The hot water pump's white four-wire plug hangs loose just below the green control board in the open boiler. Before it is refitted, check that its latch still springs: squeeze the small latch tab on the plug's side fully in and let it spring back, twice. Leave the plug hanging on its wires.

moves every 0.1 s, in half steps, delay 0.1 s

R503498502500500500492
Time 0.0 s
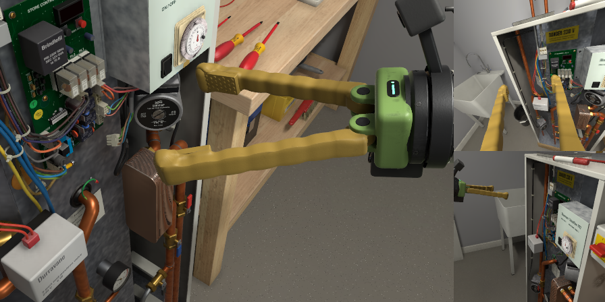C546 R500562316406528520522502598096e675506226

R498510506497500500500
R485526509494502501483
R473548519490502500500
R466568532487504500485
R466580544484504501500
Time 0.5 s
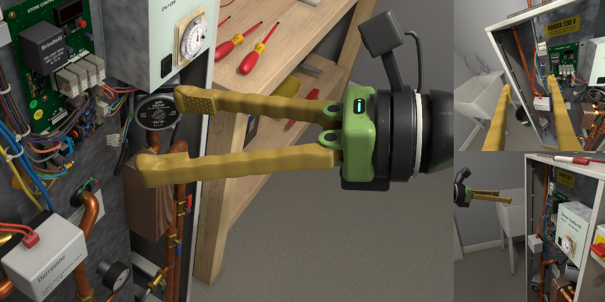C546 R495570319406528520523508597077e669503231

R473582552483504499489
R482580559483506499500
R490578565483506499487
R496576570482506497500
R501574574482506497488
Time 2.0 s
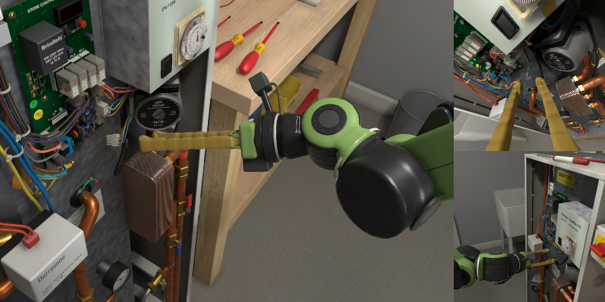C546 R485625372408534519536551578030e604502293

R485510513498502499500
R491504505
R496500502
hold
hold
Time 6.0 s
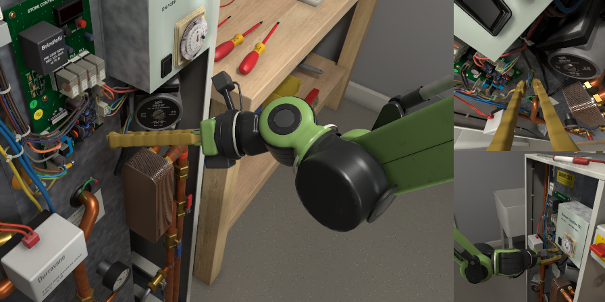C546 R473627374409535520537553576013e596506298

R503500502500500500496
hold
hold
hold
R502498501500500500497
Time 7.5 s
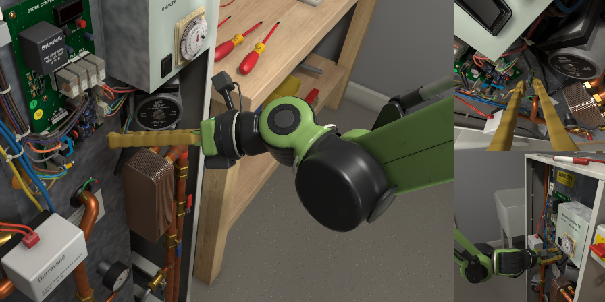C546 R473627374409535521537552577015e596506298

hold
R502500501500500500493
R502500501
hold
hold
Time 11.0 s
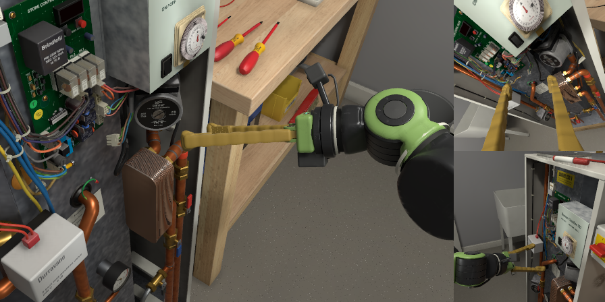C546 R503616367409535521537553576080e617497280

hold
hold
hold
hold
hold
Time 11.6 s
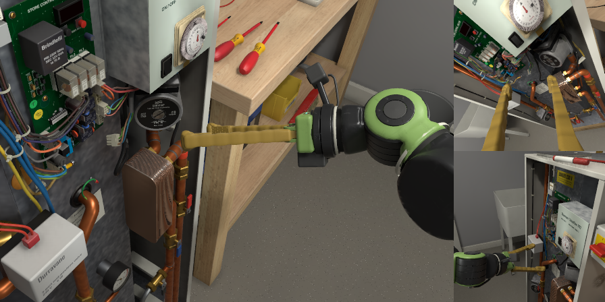C546 R503616367409535521537553576080e617497280

done
